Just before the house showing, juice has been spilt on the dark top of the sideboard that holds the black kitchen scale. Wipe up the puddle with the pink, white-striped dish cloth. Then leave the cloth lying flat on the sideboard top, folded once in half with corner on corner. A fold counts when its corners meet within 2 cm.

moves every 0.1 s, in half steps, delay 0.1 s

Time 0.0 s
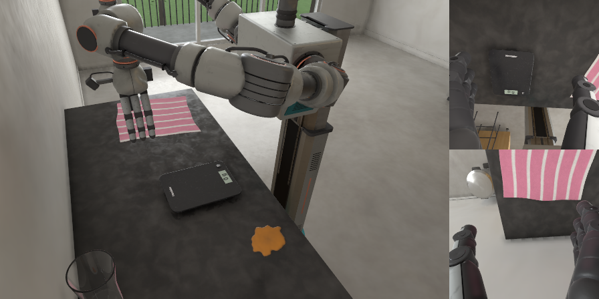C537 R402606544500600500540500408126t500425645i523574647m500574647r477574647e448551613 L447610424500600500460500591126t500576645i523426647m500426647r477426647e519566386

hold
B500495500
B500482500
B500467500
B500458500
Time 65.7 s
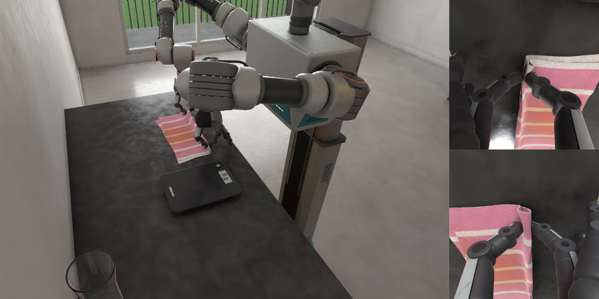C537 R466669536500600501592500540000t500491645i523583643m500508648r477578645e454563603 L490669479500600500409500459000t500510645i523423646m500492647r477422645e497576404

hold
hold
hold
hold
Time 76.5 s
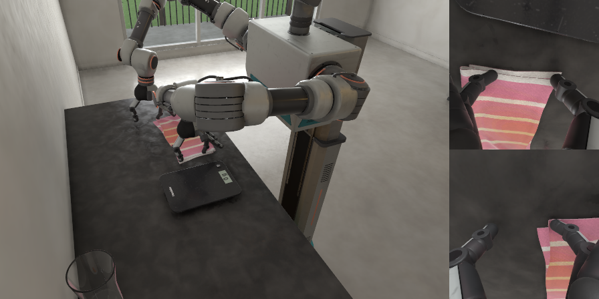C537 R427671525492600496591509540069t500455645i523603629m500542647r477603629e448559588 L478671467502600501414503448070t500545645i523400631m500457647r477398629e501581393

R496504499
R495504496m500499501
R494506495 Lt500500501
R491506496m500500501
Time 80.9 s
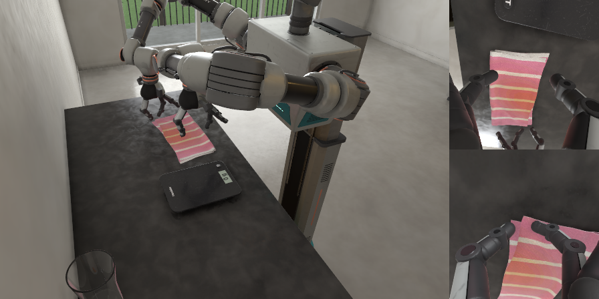C537 R435669527500600501568499574017t500480644i523602629m500515645r477602629e449561591 L481643466502600501414502448070t500545645i523400631m500458646r477398629e508566389

Rt500497502i500501499m500508504
Rm500515506
Ri500501499
hold
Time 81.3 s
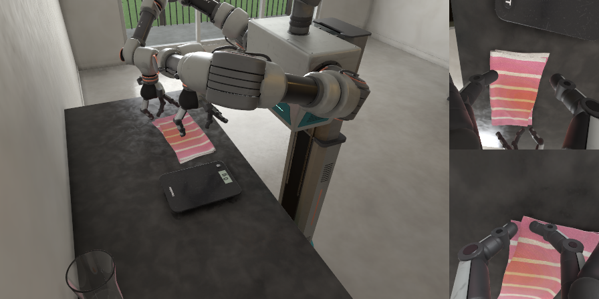C537 R435669527500600501568499573016t500482645i523602629m500516646r477603629e449561591 L481643466502600501414502448070t500545645i523400631m500458646r477398629e508566389

hold
R500508500
R500516500
R500516500
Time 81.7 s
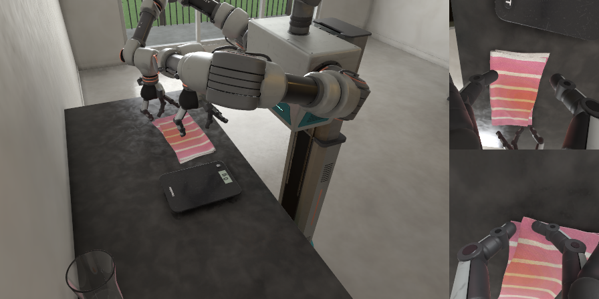C537 R435670527501600501568499573020t500480645i523602629m500518646r477603629e448561591 L481643466502600501414502448070t500545645i523400631m500458646r477398629e508566389

R498510499
hold
R500504500
Rm500501501
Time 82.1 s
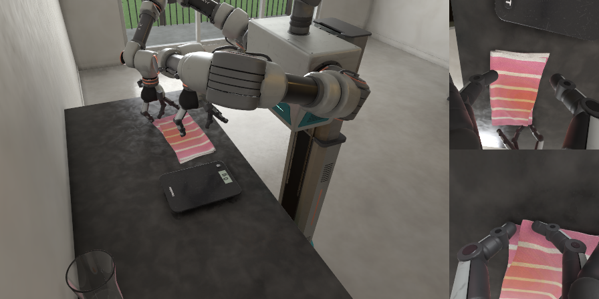C537 R435671526500600501568499573019t500481645i523602629m500518646r477603629e448562590 L481643466502600501414502448070t500545645i523400631m500458646r477398629e508566389

hold
Rt500502500m500499501
Rt500505500m500496500
hold
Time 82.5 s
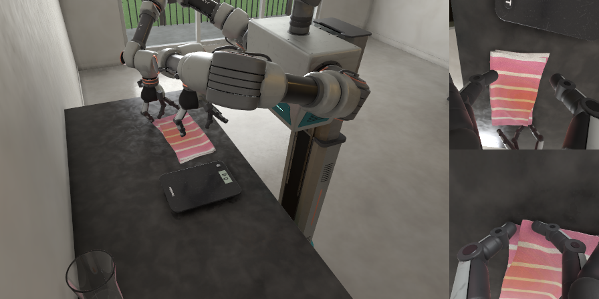C537 R435671526500600501568499573018t500481645i523602629m500517646r477603629e448562590 L481643466502600501414502448070t500545645i523400631m500458646r477398629e508566389

Rt500505500m500496500
Rt500502500m500499500
Rt500505498i500498502m500494498r500497503
Rt500508497i500495504m500489496r500494505
